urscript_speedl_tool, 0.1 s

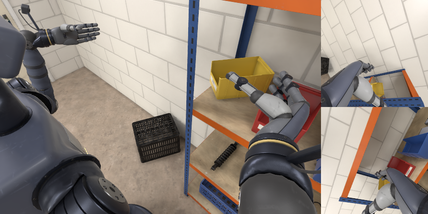R 165 213 277, -21 -15 96, 93 27 25, 96, tips 15 -12 123, 21 106 124, 4 106 125, -13 107 122, -28 104 102. L -305 258 729, 98 -12 -13, -17 -33 -93, 96, tips 15 12 123, 21 -106 124, 4 -106 125, -13 -107 122, -28 -104 102. Camera 1707, -6 70 71, 100 8 0

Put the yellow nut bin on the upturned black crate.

speedl(in_tool([-0.115, 0.031, -0.021, 0.00, 0.00, 0.00]), a=5) # right
rq_move(0) # right
set_thumb([0.000, 0.000, 0.000]) # right
set_index([0.000, 0.000, 0.000]) # right
set_middle([0.000, 0.000, 0.000]) # right
set_ring([0.000, 0.000, 0.000]) # right
set_little([0.000, 0.000, 0.000]) # right
speedl(in_tool([-0.112, -0.038, -0.016, 0.00, 0.00, 0.00]), a=5) # left
rq_move(0) # left
set_thumb([0.000, 0.000, 0.000]) # left
set_index([0.000, 0.000, 0.000]) # left
set_middle([0.000, 0.000, 0.000]) # left
set_ring([0.000, 0.000, 0.000]) # left
set_little([0.000, 0.000, 0.000]) # left
